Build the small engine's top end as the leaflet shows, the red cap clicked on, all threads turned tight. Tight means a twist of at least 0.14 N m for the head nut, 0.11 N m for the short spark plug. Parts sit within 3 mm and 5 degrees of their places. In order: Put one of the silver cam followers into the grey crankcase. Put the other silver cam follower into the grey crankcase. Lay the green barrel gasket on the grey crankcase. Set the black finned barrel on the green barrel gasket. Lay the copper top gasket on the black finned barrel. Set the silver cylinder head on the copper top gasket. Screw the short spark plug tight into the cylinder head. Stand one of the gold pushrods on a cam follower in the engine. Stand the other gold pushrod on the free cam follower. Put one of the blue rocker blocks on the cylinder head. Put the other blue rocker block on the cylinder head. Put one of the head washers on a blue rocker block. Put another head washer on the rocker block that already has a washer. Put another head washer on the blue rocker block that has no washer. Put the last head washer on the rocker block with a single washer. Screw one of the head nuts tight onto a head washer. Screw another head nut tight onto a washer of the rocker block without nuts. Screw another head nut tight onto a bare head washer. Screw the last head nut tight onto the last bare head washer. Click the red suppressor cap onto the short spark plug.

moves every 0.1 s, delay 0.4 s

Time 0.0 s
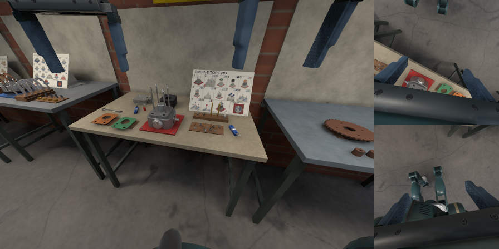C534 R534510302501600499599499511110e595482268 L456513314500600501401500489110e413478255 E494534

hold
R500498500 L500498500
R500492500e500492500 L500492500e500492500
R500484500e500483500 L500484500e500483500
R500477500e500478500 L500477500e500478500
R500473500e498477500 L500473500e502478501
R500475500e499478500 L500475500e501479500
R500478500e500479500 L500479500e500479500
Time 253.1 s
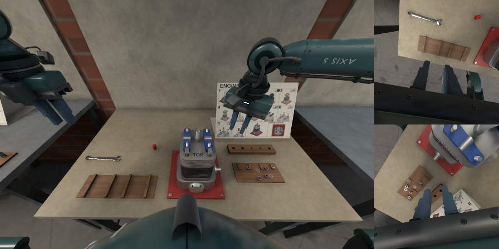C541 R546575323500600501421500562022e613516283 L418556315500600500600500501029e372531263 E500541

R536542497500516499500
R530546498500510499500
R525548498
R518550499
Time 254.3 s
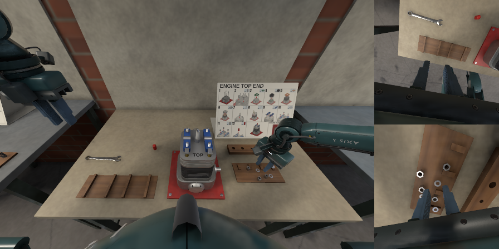C541 R579625320500600500451500587025e626538271 L418556315500600500600500501029e372531263 E500541

R496513501
R497514501500499500500
R499511501
R500506500
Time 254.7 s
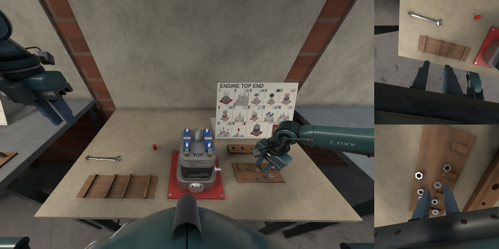C541 R579627320500600500451500587025e626538272 L418556315500600500600500501029e372531263 E500541

hold
R499501500500500500475
hold
hold
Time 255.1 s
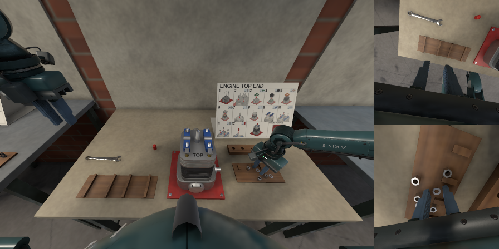C541 R578631320500600500450500586025e625540274 L418556315500600500600500501029e372531263 E500541

hold
hold
hold
R501490500
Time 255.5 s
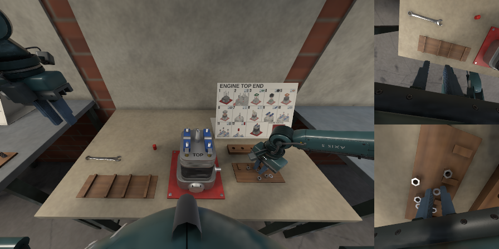C541 R578631320500600500450500586014e625540274 L418556315500600500600500501029e372531263 E500541

R500478499500498500500
R499464500500493501500
R497455500500489500500
R493449499499486500500
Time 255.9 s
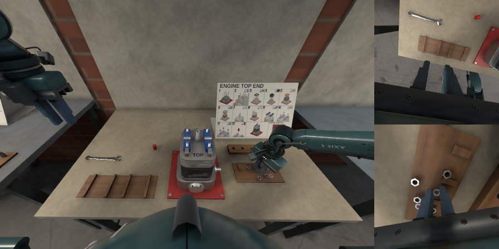C541 R578630320500600500450500586014e625539273 L418556315500600500600500501029e372531263 E500541

R488447498499485500500
R483448498500485500500
R478451498500485500500e494480506
R471455497499485500500
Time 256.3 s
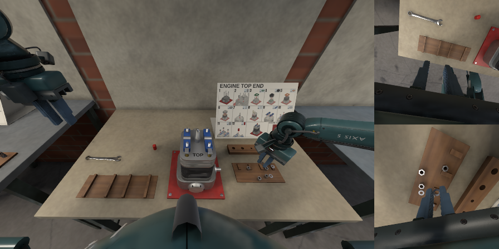C541 R577612320500600500438500578014e627535268 L418556315500600500600500501029e372531263 E500541

R465458496499485500500
R460463496500484500500
R457467496500484501500
R454471495500485501500
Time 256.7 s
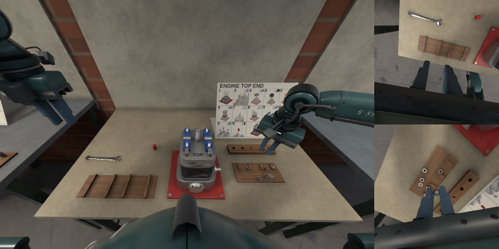C541 R568590319500600500422500562014e625527271 L418556315500600500600500501029e372531263 E500541

R452474494500485500500e470476525
R451476494500485500500
R450476495500485501500
R450477495500485501500
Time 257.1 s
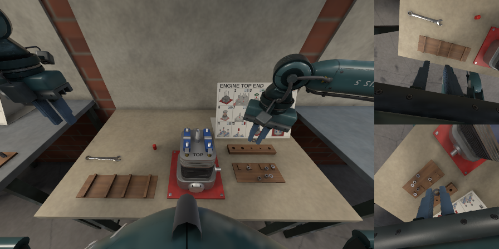C541 R550576317500600500409500543014e616518281 L418556315500600500600500501029e372531263 E500541

R450479494500485501500
R449482494500485500500
R449487494500486500500
R454497494500491501500
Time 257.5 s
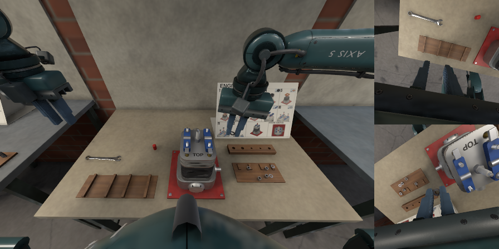C541 R529566314500600500402500521014e600509291 L418556315500600500600500501029e372531263 E500541

R462507495500495501500e466496511
R476516498
R488520500
R496515500
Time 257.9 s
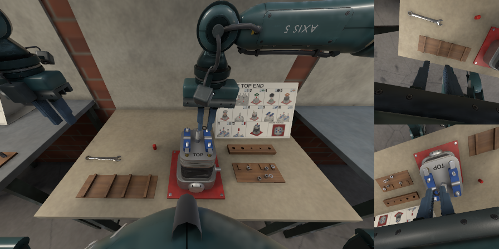C541 R506561311500600500400500502014e582505299 L418556315500600500600500501029e372531263 E500541

hold
hold
hold
R500508500
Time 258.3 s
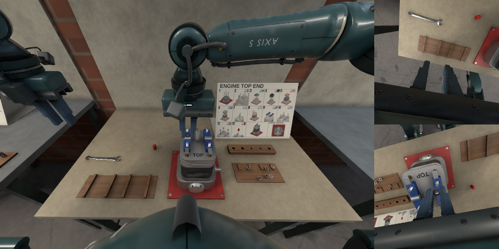C541 R501567311500600500400500501014e575506301 L418556315500600500600500501029e372531263 E500541

R500515499
R500515499
R500511499
R500509499
R500507500
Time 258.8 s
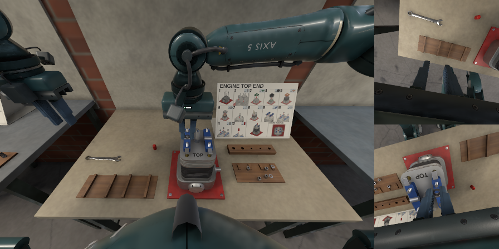C541 R501570311500600500400500501014e575508302 L418556315500600500600500501029e372531263 E500541

R501504500
R500502500
hold
R500500500
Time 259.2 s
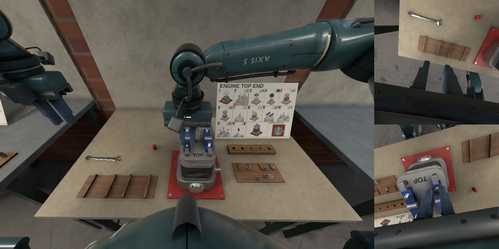C541 R501574310499600500400499501014e575509303 L418556315500600500600500501029e372531263 E500541

R500500500500500499500
R500504500
R500507500500500499510
R500506500500500500508
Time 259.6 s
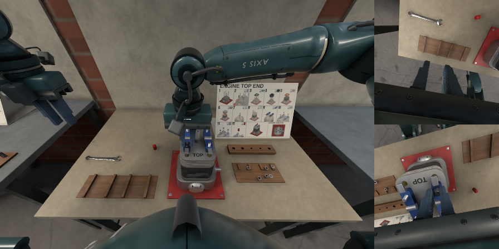C541 R501575310500600500400500501014e575510303 L418556315500600500600500501029e372531263 E500541

hold
hold
hold
hold
